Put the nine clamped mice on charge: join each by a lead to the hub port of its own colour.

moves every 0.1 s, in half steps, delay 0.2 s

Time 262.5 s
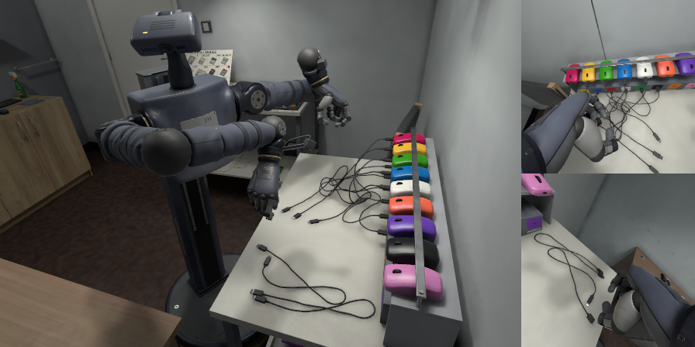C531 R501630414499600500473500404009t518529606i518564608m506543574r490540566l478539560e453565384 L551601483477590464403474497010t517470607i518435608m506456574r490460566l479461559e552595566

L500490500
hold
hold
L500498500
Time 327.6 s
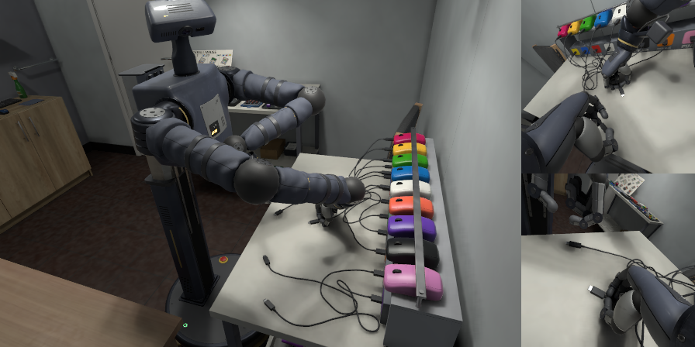C531 R539669448486599500482497598000t518537605i519553607m507543574r490540566l478539560e495588386 L502650451502597474406492466010t517470607i518435608m506456574r490460566l479461559e538586502

Rm500500498r500500498l501501498
Rm500500497
Rr500501498
hold
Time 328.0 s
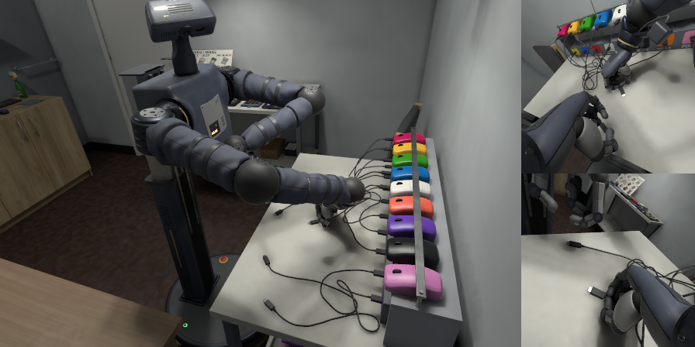C531 R539670448486599500482497598000t518537605i519552607m507543573r490540565l478539559e495588386 L502650452502597474406492466010t517470607i518435608m506456574r490460566l479461559e538586502

Rt501504500i501496499m500500499r500501498l500500499
hold
Rt501505499i501495498m500500498l500500498
hold
Rt500506498i500494497r500500499
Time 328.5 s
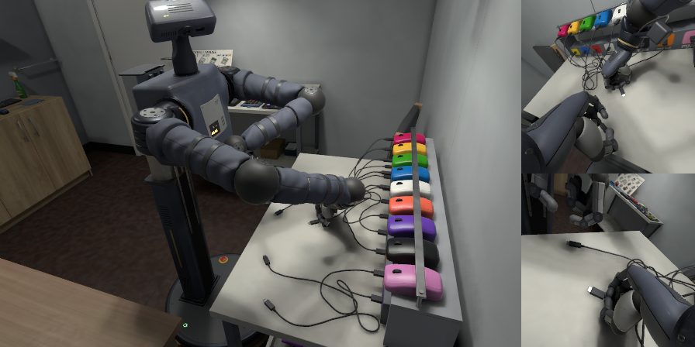C531 R539669448486599500482497598000t518537605i520552607m507543570r490541562l479540557e495588386 L502650451502597474406492466010t517470607i518435608m506456574r490460566l479461559e538586502

hold
Rt501508497i502493496m500500499r500500498l500501499
hold
Rt501509497i501492496m500501498
